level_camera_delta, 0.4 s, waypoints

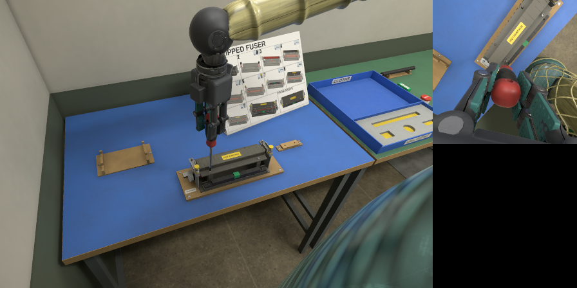R -2 430 515, 0 100 0, 68 0 -73, 31. Base. Camera 671, 2 69 72, 100 -3 0

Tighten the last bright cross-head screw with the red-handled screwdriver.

R498500498500406500491 B500500500
